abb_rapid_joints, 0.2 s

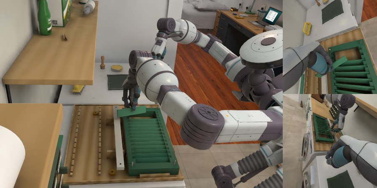R joints 95 90 -34 119 117 -77 -22, 551 -400 189, 0 0 -100, 58 82 0, 0, tips 22 51 153, 33 64 154, 9 63 154. L joints 137 21 -86 95 92 -82 6, 722 -81 125, -3 38 -93, -40 85 36, 0, tips 21 -48 153, 28 -68 154, 6 -68 155. Torso joints 270. Base. Camera 873 1059 825, -14 -87 -48, -99 12 7
T_ROB_R: MoveAbsJ [95.2,89.9,-33.8,119.0,116.5,-77.2,-22.4], vmax, fine, tool0;
T_ROB_R: g_MoveTo 0.0;
T_ROB_R: Set_thumb [21.8,50.9,152.7];
T_ROB_R: Set_index [33.3,64.0,154.4];
T_ROB_R: Set_middle [8.8,63.2,153.8];
T_ROB_L: MoveAbsJ [137.4,21.4,-86.1,94.9,92.1,-81.8,5.9], vmax, fine, tool0;
T_ROB_L: g_MoveTo 0.0;
T_ROB_L: Set_thumb [21.3,-47.6,152.8];
T_ROB_L: Set_index [28.4,-68.2,154.2];
T_ROB_L: Set_middle [6.1,-67.6,154.8];
Set_torso [270.1];
Set_base [0.0,0.0,0.0];

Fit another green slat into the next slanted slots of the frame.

T_ROB_R: MoveAbsJ [95.1,89.9,-33.9,119.1,116.6,-77.1,-22.4], vmax, fine, tool0;
T_ROB_R: g_MoveTo 0.1;
T_ROB_R: Set_thumb [22.2,52.3,152.0];
T_ROB_R: Set_index [33.5,62.5,154.0];
T_ROB_R: Set_middle [8.7,62.4,153.5];
T_ROB_L: MoveAbsJ [137.5,17.1,-85.8,94.4,95.3,-83.9,1.2], vmax, fine, tool0;
T_ROB_L: Set_thumb [23.5,-70.7,143.7];
T_ROB_L: Set_index [28.6,-52.5,147.5];
T_ROB_L: Set_middle [6.6,-59.5,151.2];
Set_torso [271.1];
Set_base [-0.1,0.0,0.0];
